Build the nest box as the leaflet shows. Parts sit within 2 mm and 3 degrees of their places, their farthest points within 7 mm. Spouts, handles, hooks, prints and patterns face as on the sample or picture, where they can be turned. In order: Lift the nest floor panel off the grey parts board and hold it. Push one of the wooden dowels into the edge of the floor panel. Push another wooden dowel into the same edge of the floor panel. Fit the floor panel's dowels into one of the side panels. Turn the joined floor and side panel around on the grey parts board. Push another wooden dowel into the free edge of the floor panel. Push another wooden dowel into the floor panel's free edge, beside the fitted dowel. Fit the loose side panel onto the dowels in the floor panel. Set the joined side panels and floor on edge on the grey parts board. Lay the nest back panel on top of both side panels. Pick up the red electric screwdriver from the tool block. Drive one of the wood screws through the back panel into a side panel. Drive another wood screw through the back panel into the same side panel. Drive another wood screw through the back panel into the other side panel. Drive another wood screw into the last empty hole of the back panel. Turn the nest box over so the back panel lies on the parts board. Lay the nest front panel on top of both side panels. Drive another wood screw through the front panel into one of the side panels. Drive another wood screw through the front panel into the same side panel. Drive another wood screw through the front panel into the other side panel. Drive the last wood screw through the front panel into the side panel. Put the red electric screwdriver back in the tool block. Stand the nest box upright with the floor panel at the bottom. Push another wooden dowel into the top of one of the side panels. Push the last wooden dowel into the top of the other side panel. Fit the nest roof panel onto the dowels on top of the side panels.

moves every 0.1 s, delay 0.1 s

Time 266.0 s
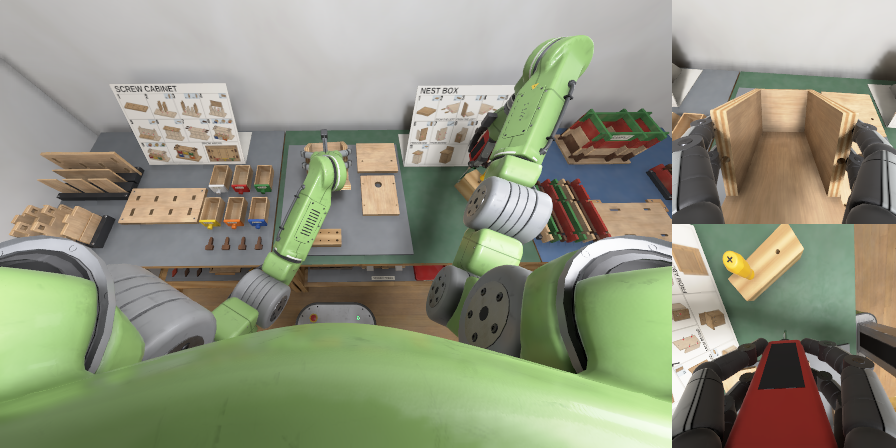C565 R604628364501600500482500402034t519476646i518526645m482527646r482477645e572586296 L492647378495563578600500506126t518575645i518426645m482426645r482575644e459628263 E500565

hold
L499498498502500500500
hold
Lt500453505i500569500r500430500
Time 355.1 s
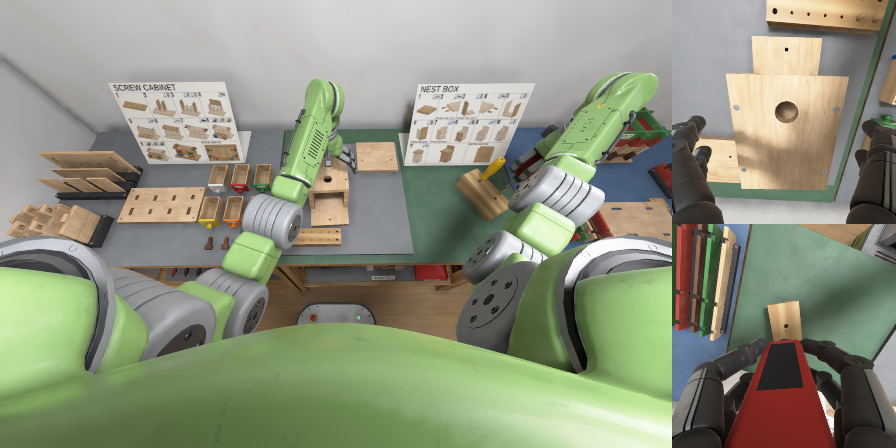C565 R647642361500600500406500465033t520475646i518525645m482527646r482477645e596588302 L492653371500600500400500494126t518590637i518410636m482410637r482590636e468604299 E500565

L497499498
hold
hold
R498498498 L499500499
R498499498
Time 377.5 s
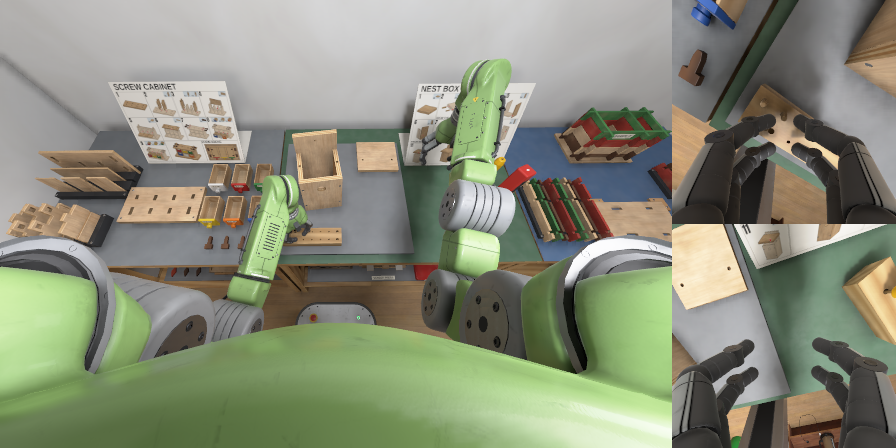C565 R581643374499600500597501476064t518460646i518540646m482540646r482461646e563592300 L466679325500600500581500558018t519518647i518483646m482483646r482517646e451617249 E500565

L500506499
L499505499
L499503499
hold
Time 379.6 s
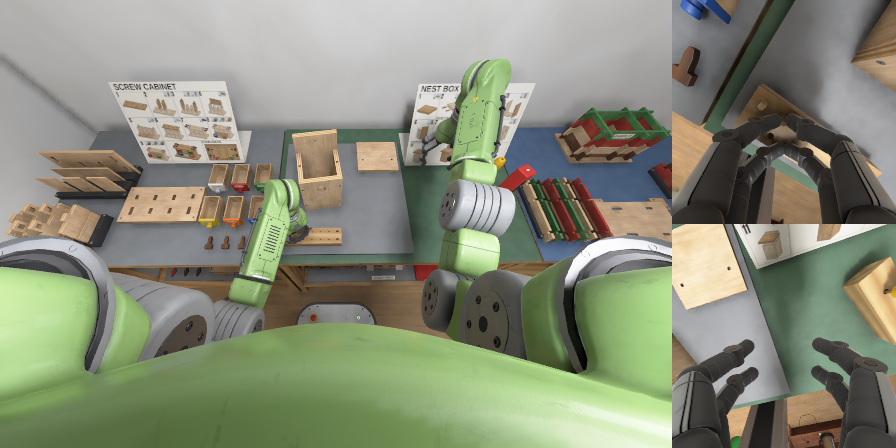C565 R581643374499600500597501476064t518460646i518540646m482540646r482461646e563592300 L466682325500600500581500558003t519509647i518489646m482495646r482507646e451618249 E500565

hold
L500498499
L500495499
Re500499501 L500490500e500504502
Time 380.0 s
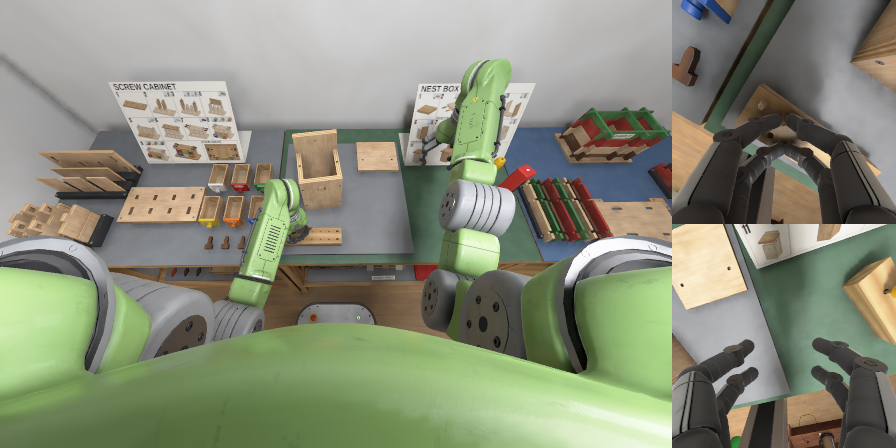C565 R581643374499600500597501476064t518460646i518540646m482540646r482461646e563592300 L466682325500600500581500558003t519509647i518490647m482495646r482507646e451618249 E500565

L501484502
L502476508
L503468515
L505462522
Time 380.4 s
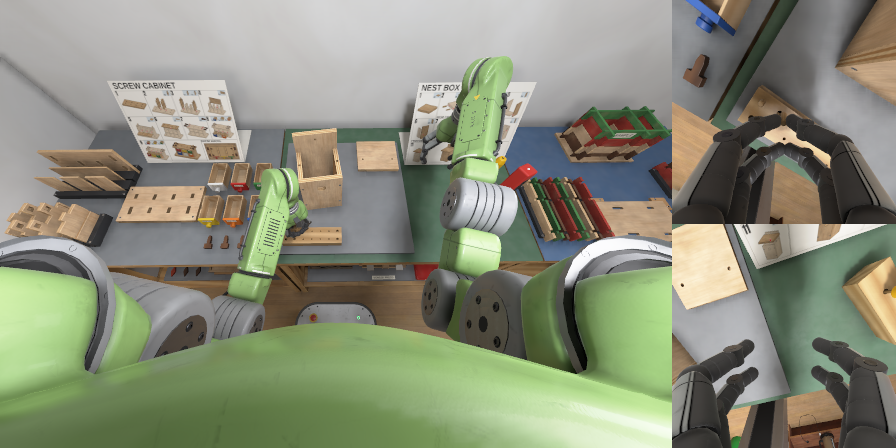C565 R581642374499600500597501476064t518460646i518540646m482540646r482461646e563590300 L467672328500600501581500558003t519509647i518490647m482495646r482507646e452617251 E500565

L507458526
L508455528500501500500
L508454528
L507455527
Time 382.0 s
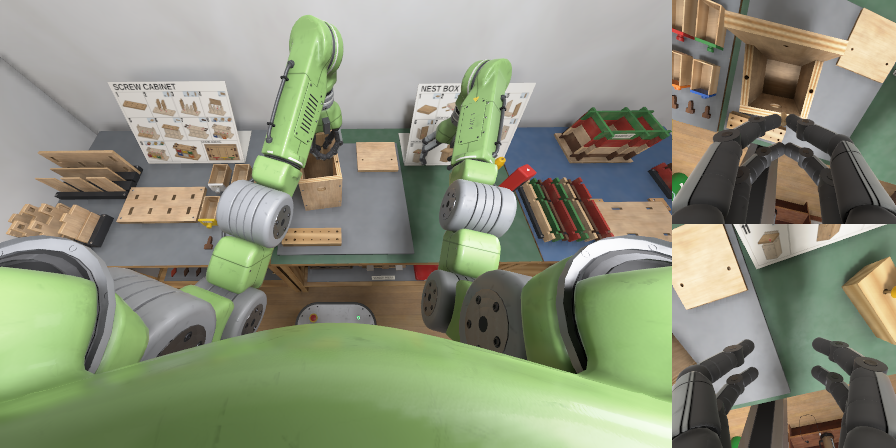C565 R581643373499600500597501476064t518460646i518540646m482540646r482461646e562591299 L492622363500600501595500530003t519509647i518490647m482495646r482507646e467585293 E500565

L518520515500510500500
L514525515500507500500
L510524512501504499500
L505517506501502499500
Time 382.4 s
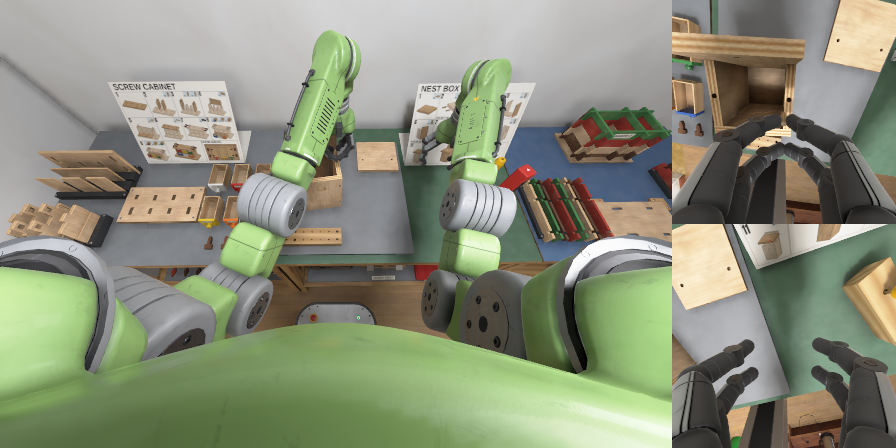C565 R581643373499600500597501476064t518460646i518540646m482540646r482461646e562591299 L500631369500600500599500517003t519509647i518490647m482495646r482507646e472589299 E500565

L501509501
L499503499
hold
hold
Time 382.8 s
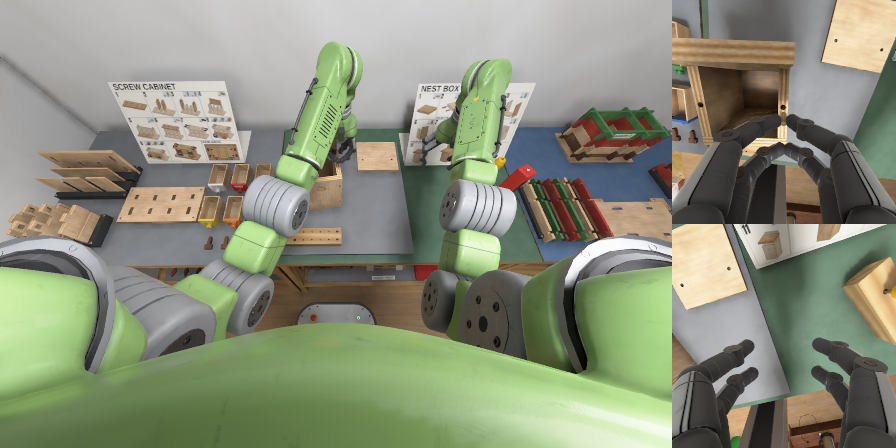C565 R581643373499600500597501476064t518460646i518540646m482540646r482461646e563591299 L501635370500600500599500516003t519509647i518490647m482495646r482507646e473592301 E500565

hold
hold
L498503499
L498506500499500500500
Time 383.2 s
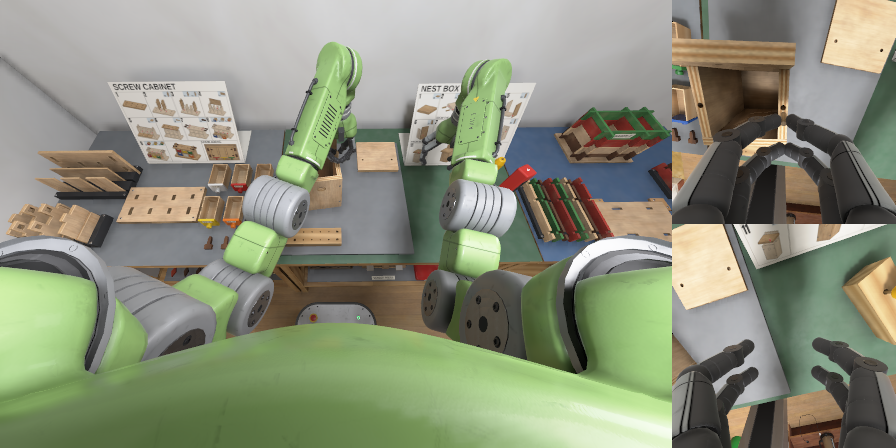C565 R581643373499600500597501476064t518460646i518540646m482540646r482461646e562591299 L501635371500600501599500516003t519509647i518490647m482495646r482507646e473592301 E500565

L498509500498501499500
L498510501498501499500
L498510500
L499506500
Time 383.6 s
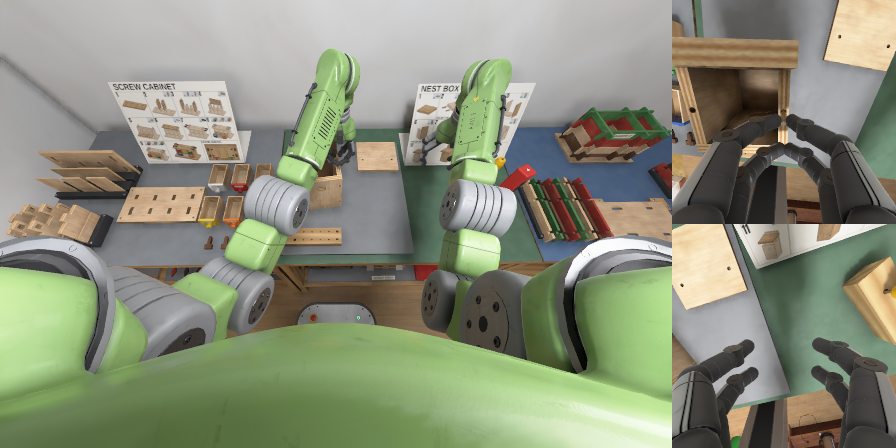C565 R581643373499600500597501476064t518460646i518540646m482540646r482461646e563591299 L501639371501600498599499515003t519509647i518490647m482495646r482507646e473594302 E500565

L499505499
L499504498
L498504498
hold
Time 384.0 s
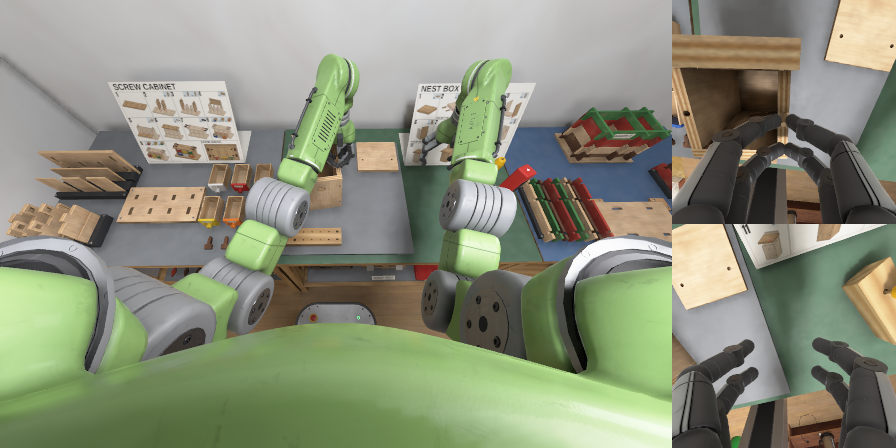C565 R581643373499600500597501476064t518460646i518540646m482540646r482461646e563591299 L501642371501600498599499515003t519508647i518490646m482495646r482507646e473595302 E500565

L499503499
L499502499499500500500
hold
hold
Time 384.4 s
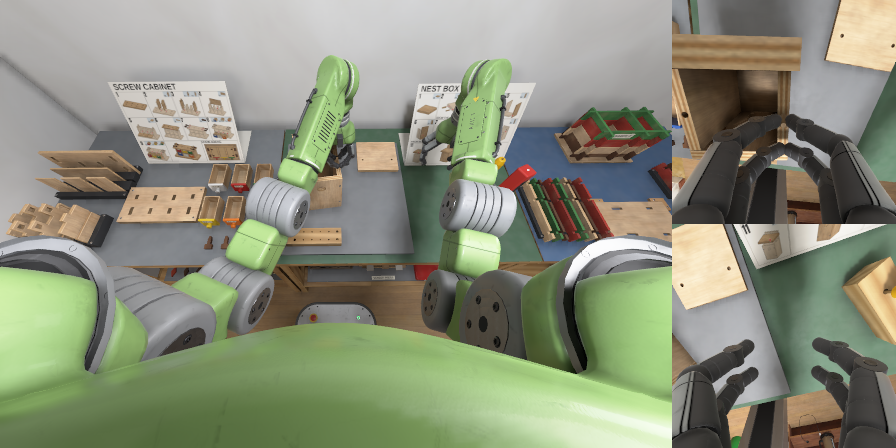C565 R581643373499600500597501476064t518460646i518540646m482540646r482461646e563591299 L501642372501600498599499515002t519508647i518490646m482495646r482507646e473596302 E500565

Lt500495498i500508497m500507497r500493498
Lt500498499i500503499m500502499r500498499
Lt500501500i500499500m500499500r500501500
Lt500501500i500499500m500499500
Lt500502500i500498500m500498500r500502500
Lt500502500i500498500m500498500r500502500
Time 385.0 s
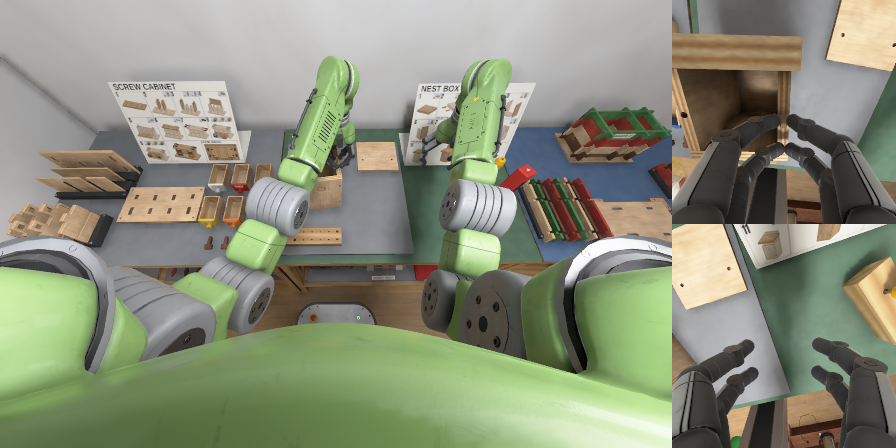C565 R581643373499600500597501476064t518460646i518540646m482540646r482461646e563591299 L501643371501600497599499515006t519510647i518488647m482494647r482509646e473596302 E500565

Lt500505500i500495500m500493500r500505500
Lm500492500r500505500
Li500498500
Li500501500
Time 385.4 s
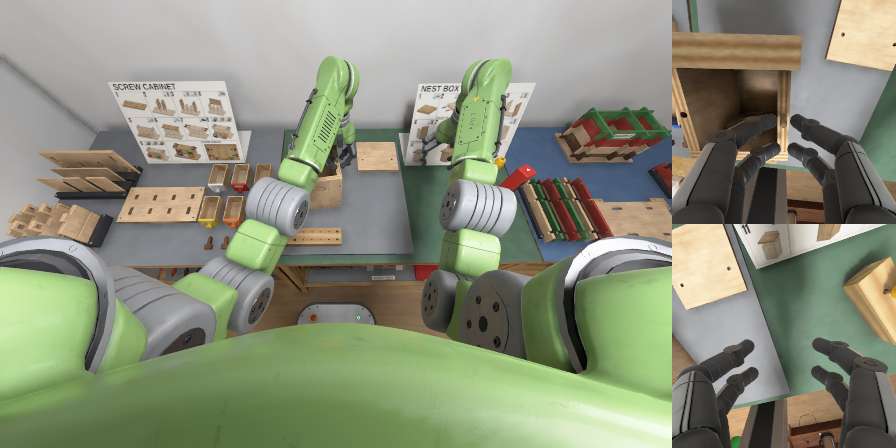C565 R581643373499600500597501476064t518460646i518540646m482540646r482461646e563591299 L501643371501600497599499515014t519515647i518484647m482487646r482513646e473596302 E500565

Li500501500
L499498498
L498495498501500500500
L498491498
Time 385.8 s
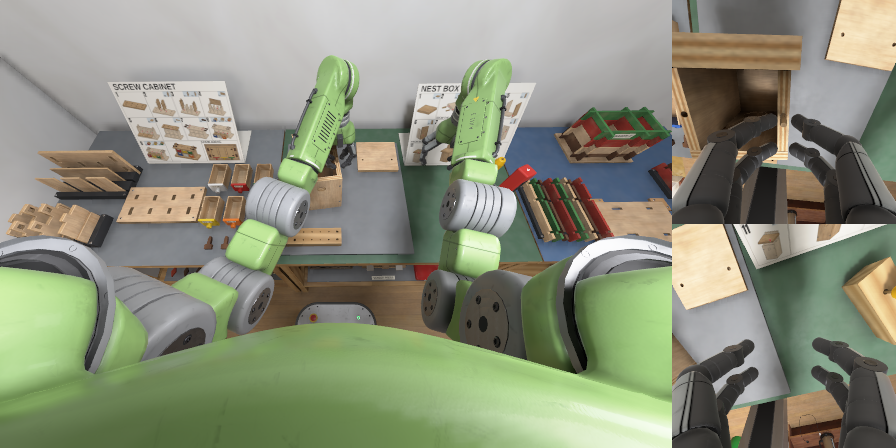C565 R581643373499600500597501476064t518460646i518540646m482540646r482461646e563591299 L501642371501600497599499515014t519515647i518485647m482485647r482514646e473595302 E500565

L499489497502500501500
L499489497
L499492498501500500500
L499495499
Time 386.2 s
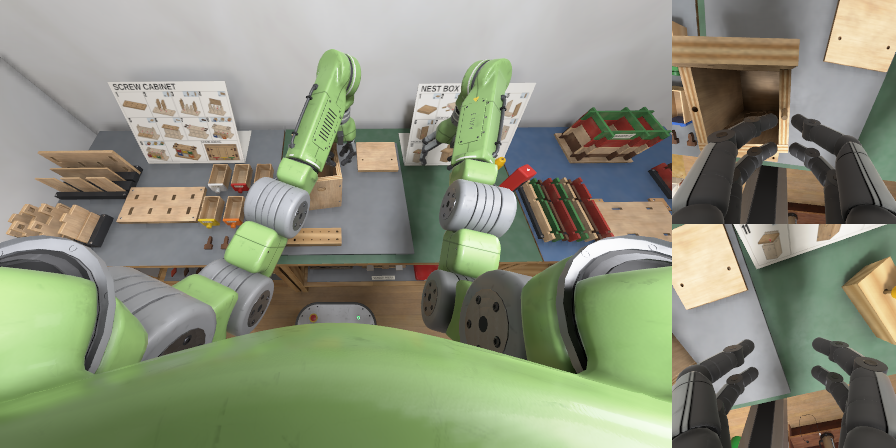C565 R581643373499600500597501476064t518460646i518540646m482540646r482461646e563591299 L501638371500600500599500515014t519515647i518485647m482485647r482514646e473594301 E500565

hold
hold
Lt500496500i500503500m500503500r500498501
Lt500494500i500505500m500505500r500496501
Lt500494500i500505500
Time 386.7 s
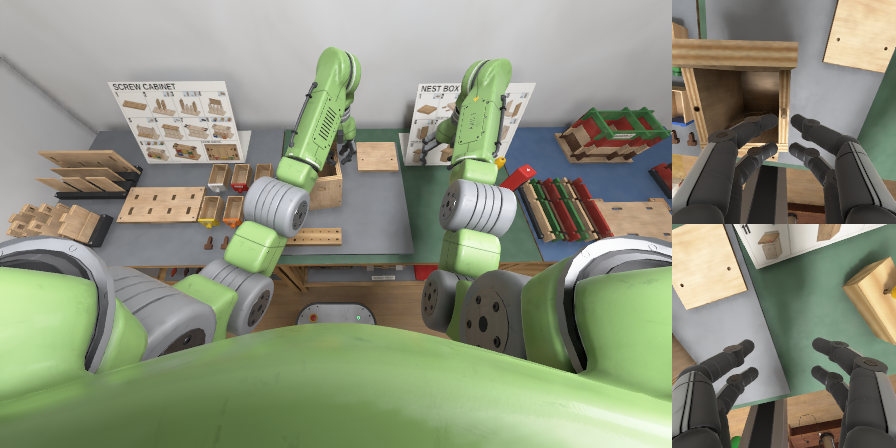C565 R581643373499600500597501476064t518460646i518540646m482540646r482461646e563591299 L501637371500600500599500515011t519513647i518486647m482486647r482514647e473594301 E500565

L498500498t500494500i500505500m500505500r500494500
L498502498500500501500t500494500i500505500m500505500r500494500
L499503499i500505500m500505500r500494500
L499505499t500498499i500502499m500501499r500498499
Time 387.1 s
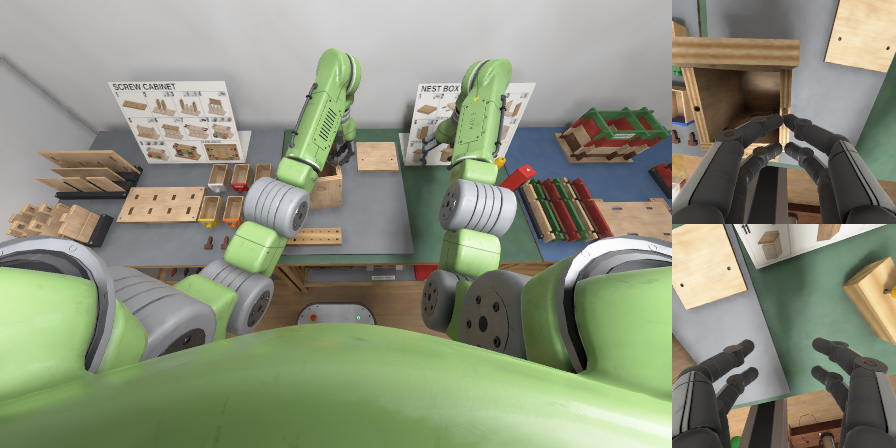C565 R581643373499600500597501476064t518460646i518540646m482540646r482461646e563591299 L501638371499600500599501515000t519506647i518491647m482492647r482508647e473594301 E500565

L499507498t500488494i500517492m500516493r500483492
L499508498t500484491i500523488m500522488r500477487
L498510498t500475486i500534478m500533479r500466478
L497511498t500480489i500528483m500527484r500473483
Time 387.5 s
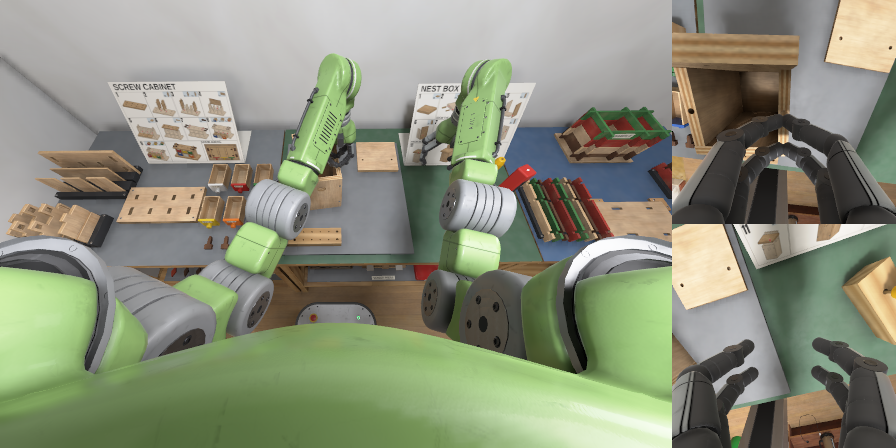C565 R581643373499600500597501476064t518460646i518540646m482540646r482461646e562591299 L501641371500600500599500515000t519504646i518493646m482494646r482505646e473595301 E500565

L497513498t500485492i500522488m500521489r500479488
L497515498t500490495i500516492m500515493r500485492
L497516498t500495498i500510496m500508497r500492496
L496517498
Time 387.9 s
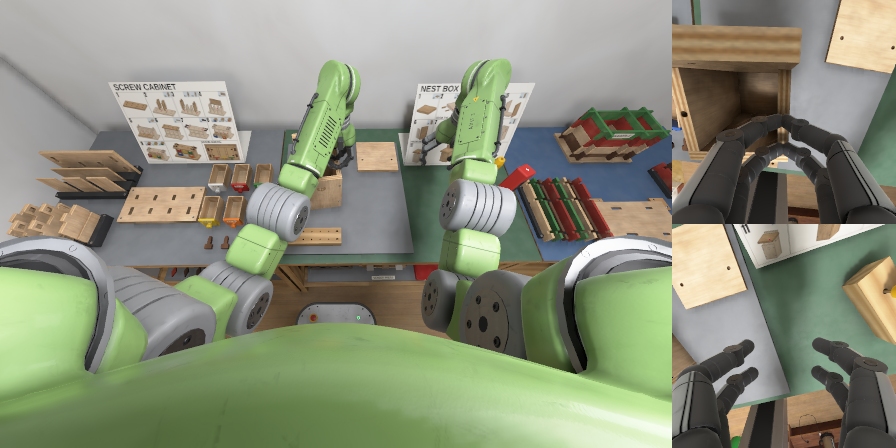C565 R581643374499600500597501476064t518460646i518540646m482540646r482461646e562591300 L501643372500600501599500515000t519502645i518492647m482494646r482505646e472598301 E500565

L496519497r500491496
L496519497
L495520497
hold
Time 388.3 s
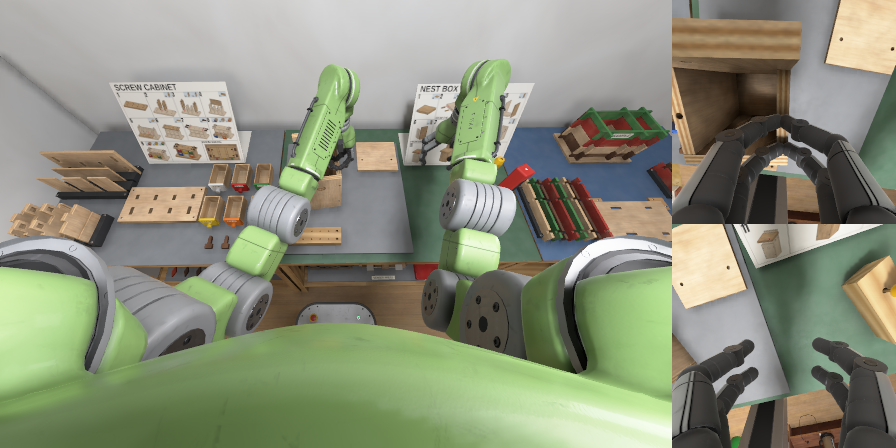C565 R581643374499600500597501476064t518460646i518540646m482540646r482461646e562591301 L501644373500600503599500515000t519501644i518492646m482494646r482505647e472599302 E500565

L495520498
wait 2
L495518497t500497500i500508497m500506497r500493497
L495515497496499500500t500499500i500503499m500502499r500498499
L496510498497499500500t500501500i500499500m500499500r500501500
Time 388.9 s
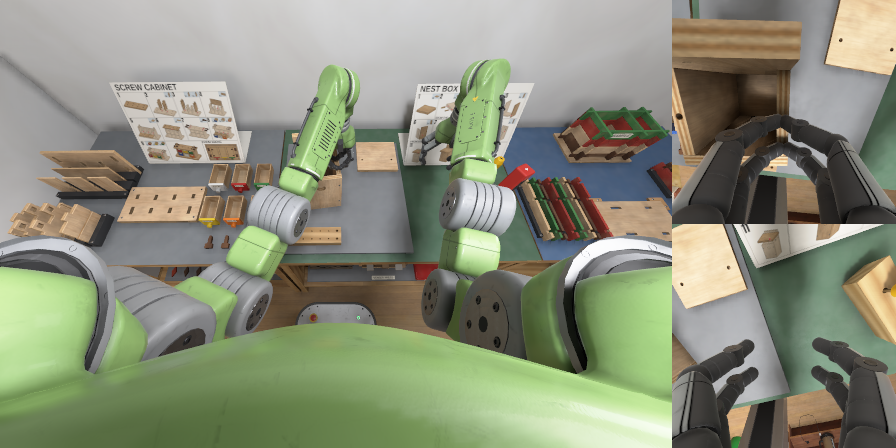C565 R581643375499600500597501476064t518460646i518540646m482540646r482461646e562591301 L501644373500600504599499514000t519502644i518492646m482494646r482505647e472599302 E500565

L496503498498500501500i500499500m500499500
L495495495499500501500t500502500i500499500m500498500r500502500
L493487492t500503501i500498500m500498500r500502500
L488482485t500506500i500494500m500494500r500507500
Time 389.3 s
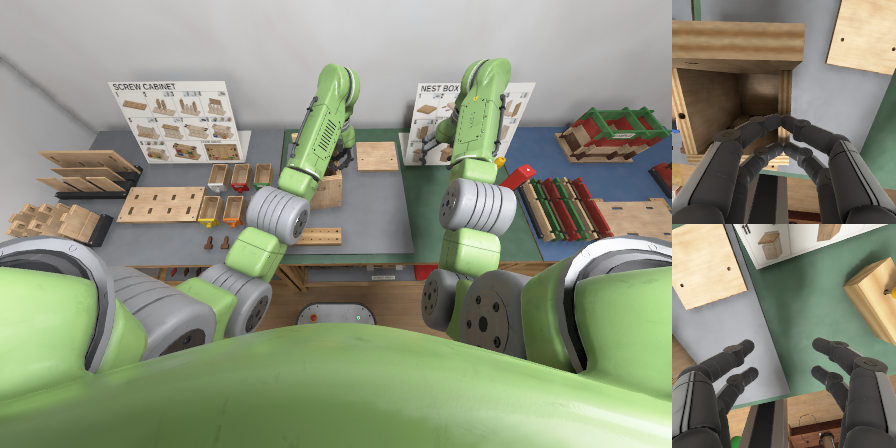C565 R581643374499600500597501476064t518460646i518540646m482540646r482461646e562591299 L500644371499600503599500515000t519504645i518491646m482492647r482507647e472599299 E500565

L481484477500500500500t500511501i500492500m500492500r500509500
R499499497 L473490470500499500500t500510501i500494500
L468495466i500497500
L466500464t500503501m500498500
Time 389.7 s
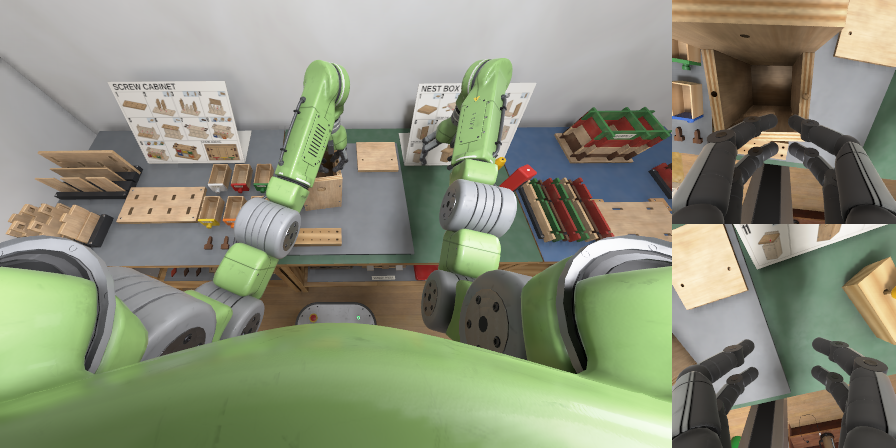C565 R581643373499600500597501476064t518460646i518540646m482540646r482461646e562591299 L493637362500600504599500516014t518514645i518484646m482485647r482515647e467598291 E500565

L465504464498499500500e481507467
L467510466
L470516469498499501500
L473523471
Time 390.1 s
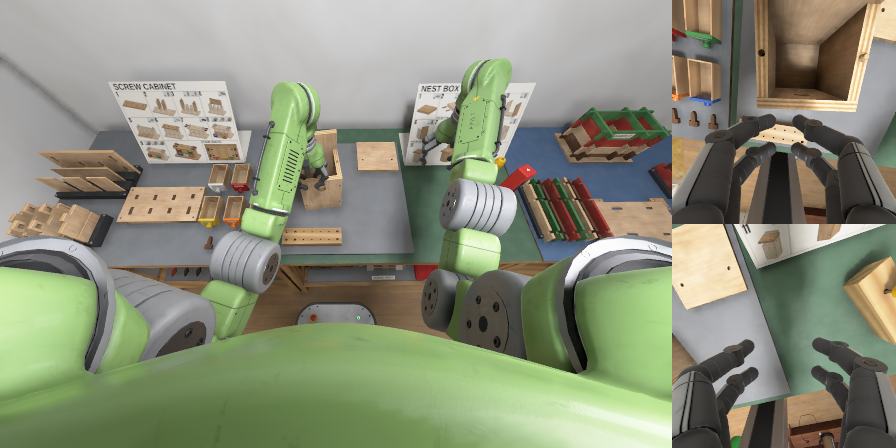C565 R581643374499600500597501476064t518460646i518540646m482540646r482461646e563591299 L479639348500600503599499517017t518517646i518483646m482483647r482517647e459602275 E500565

L475530473
L477535475
L479537477498499500500
L479537478
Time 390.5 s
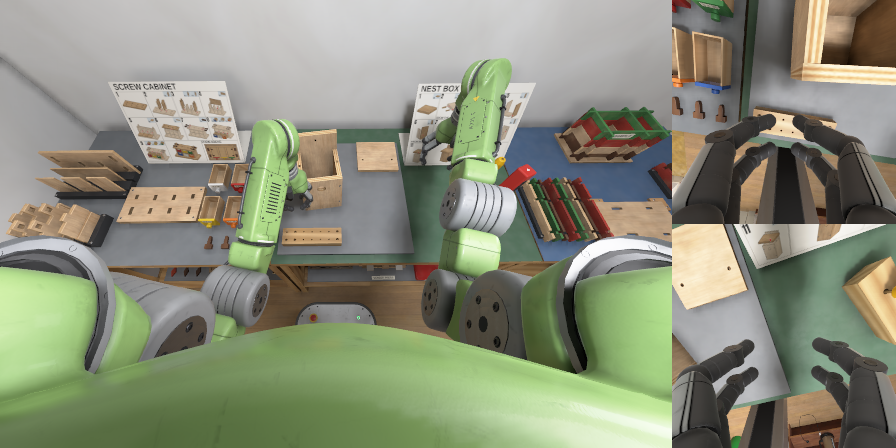C565 R581643374499600500597501476064t518460646i518540646m482540646r482461646e563591300 L468651336500600502599500517017t518517646i518483646m482483647r482517647e454610262 E500565

L480537479
L482535480
L484532483
L489526487
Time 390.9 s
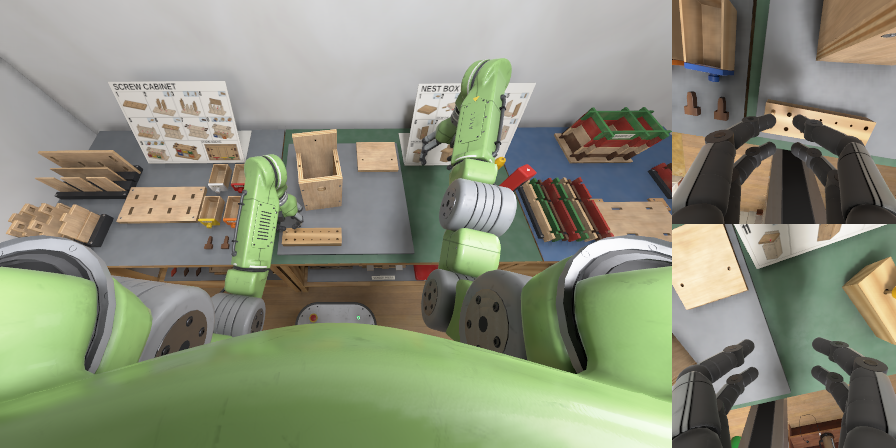C565 R581643374499600500597501476064t518460646i518540646m482540646r482461646e563591300 L460667327500600501598500518017t518517646i518483646m482483647r482517647e451619251 E500565

L493520492500499501500
L496513496
L498507498500500500500
hold
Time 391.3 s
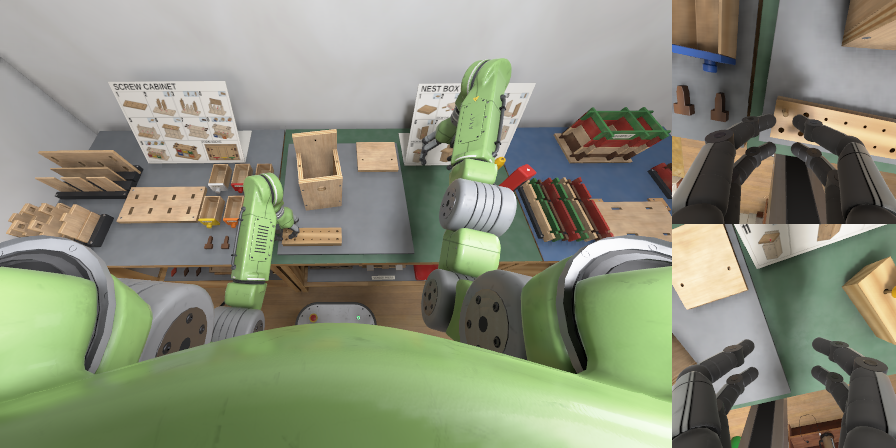C565 R581643374499600500597501476064t518460646i518540646m482540646r482461646e563591300 L456676324499600500598501519017t518517646i518483646m482483647r482517647e451622247 E500565

L500500499
hold
hold
hold
L500501500
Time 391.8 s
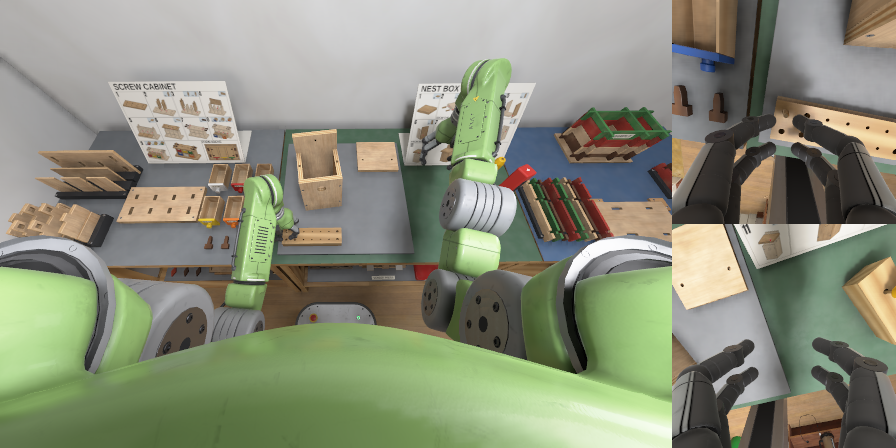C565 R581643374499600500597501476064t518460646i518540646m482540646r482461646e563591300 L456677324500600500598500519017t518517646i518483646m482483647r482517647e451622247 E500565

L501504500
L501507499
L501508499
L500507499
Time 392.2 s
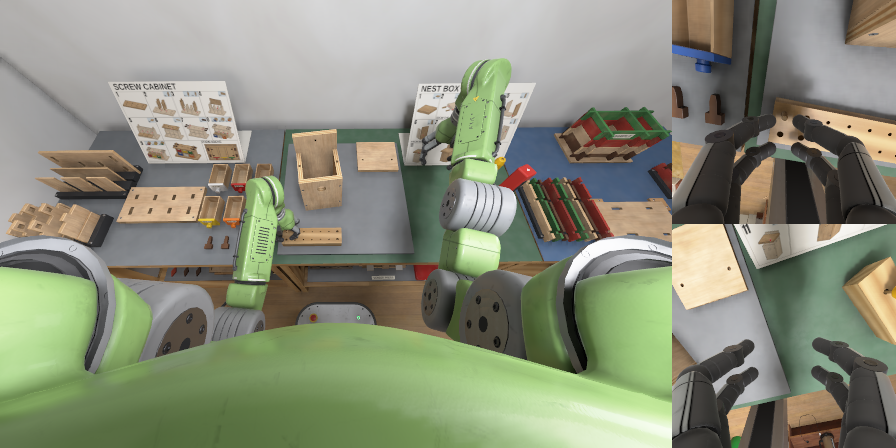C565 R581643374499600500597501476064t518460646i518540646m482540646r482461646e563591300 L457680324500600500598500519017t518517646i518483646m482483647r482517647e451623247 E500565

L500506499
L500505499
L500503499
hold
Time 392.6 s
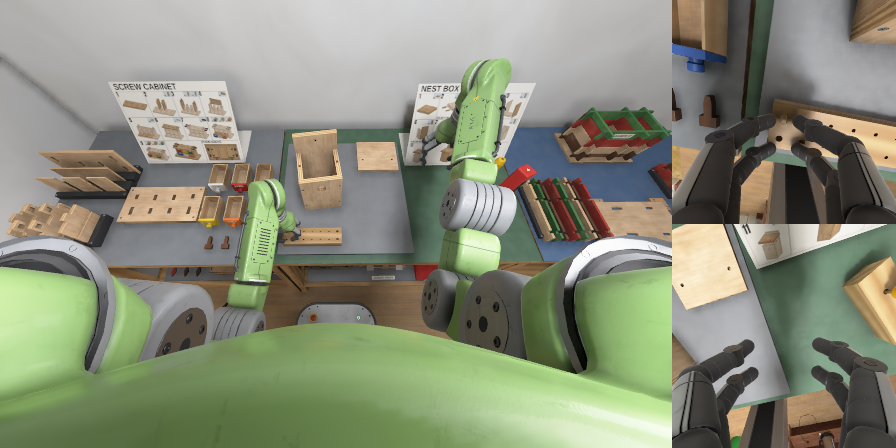C565 R581643374499600500597501476064t518460646i518540646m482540646r482461646e563591300 L457682324500600500598500519017t518517646i518483646m482483647r482517647e451624247 E500565

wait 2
Lt500496500i500505500m500505500r500494500
hold
Lt500496500m500505500r500494500
Lt500496500i500505500m500505500r500494500
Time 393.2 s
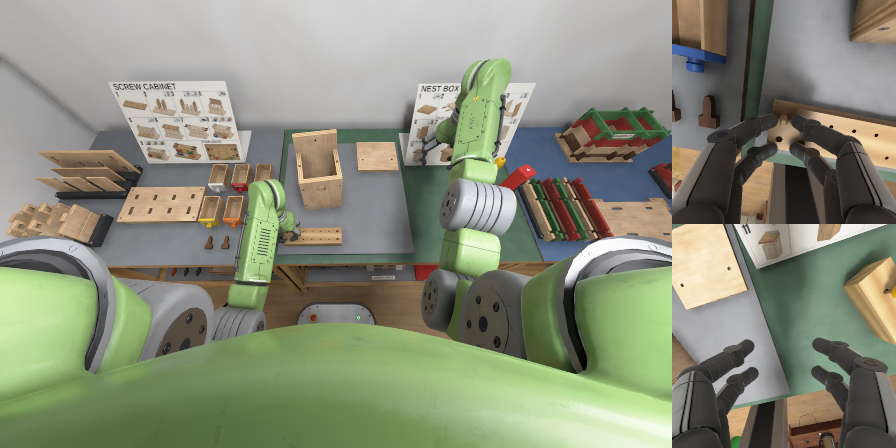C565 R581643374499600500597501476064t518460646i518540646m482540646r482461646e563591300 L457682324500600500598500519011t518514646i518486647m482486647r482513647e451624247 E500565

Lt500496500i500505500m500505500r500494500
Lt500496500i500505500m500505500r500494500
Lt500501500i500500499m500505500
Lt500498499i500505498m500503499r500496498
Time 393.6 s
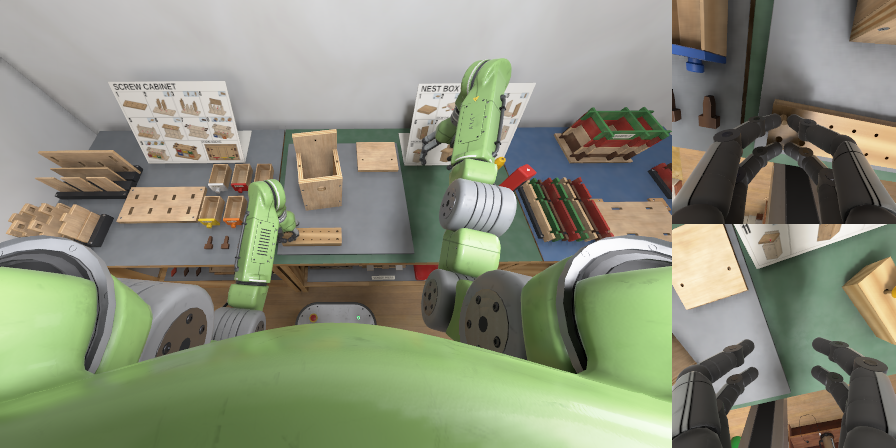C565 R581643374499600500597501476064t518460646i518540646m482540646r482461646e563591300 L457682324500600500598500519005t518510647i518489647m482492647r482507647e451624247 E500565

Lt500494497i500510496m500508496r500492495
Lt500492497i500511496m500509495r500490495
Lt500492497m500509495r500490495
hold
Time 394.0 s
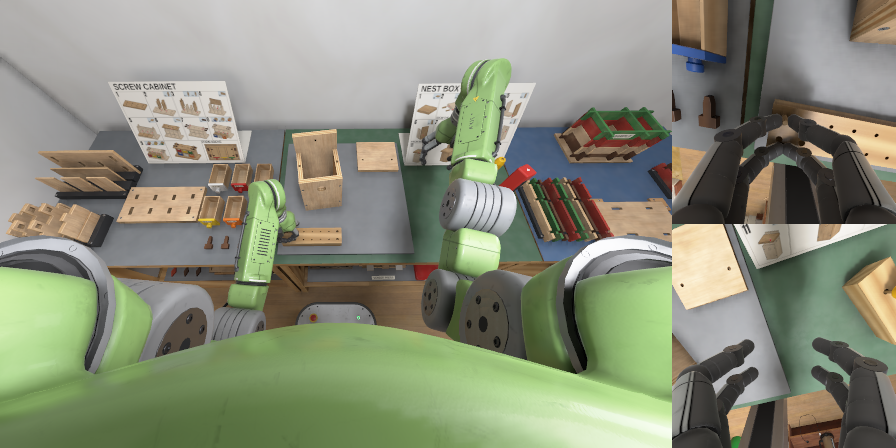C565 R581643374499600500597501476064t518460646i518540646m482540646r482461646e563591300 L457682324500600500598500519003t518510646i518491646m482493646r482505646e451624247 E500565

hold
L499498499
L499495499
L500489500
